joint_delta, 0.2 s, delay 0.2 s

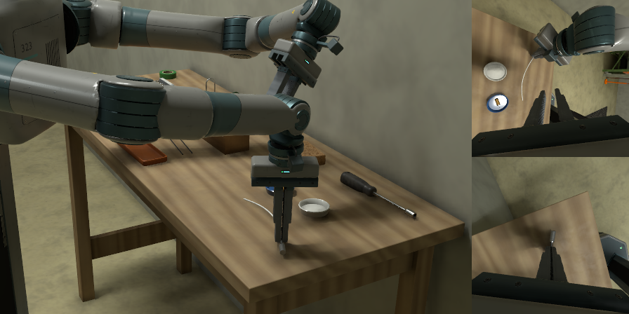R joints 91 18 -104 77 -85 77 132, 688 -78 24, 0 1 -100, -96 -28 0, 2. L joints 81 27 -63 80 -68 96 -152, 621 51 215, -31 -52 -80, -38 -70 61, 25. Torso joints 692. Camera 922 -1281 708, -24 89 -39, 96 27 2

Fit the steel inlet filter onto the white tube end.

R493499497498493492501498 L500499500499500501499500
